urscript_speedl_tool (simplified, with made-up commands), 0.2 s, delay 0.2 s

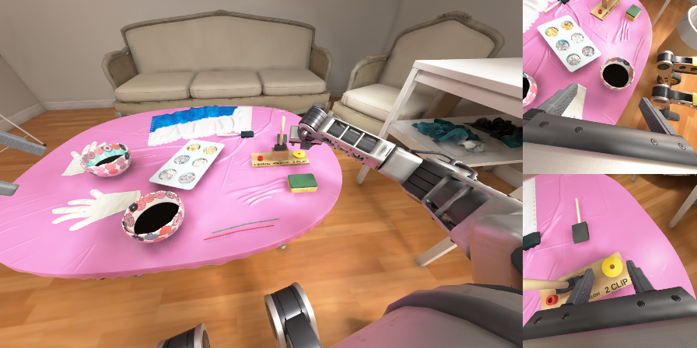R 160 372 586, 9 74 66, 99 0 -13, 58. L -432 202 242, 58 77 28, 44 0 -90, 110. Base. Head -20 42. Camera 911, 0 67 74, 100 0 0

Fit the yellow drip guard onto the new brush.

right: speedl(in_tool([-0.028, 0.001, 0.085, 0.00, 0.00, 0.00]), a=5)
right: rq_move(120)
left: speedl(in_tool([0.000, 0.000, 0.000, 0.00, 0.00, 0.00]), a=5)
left: rq_move(0)
set_base([0.000, 0.000, 0.00])
set_head([0.00, 0.00])
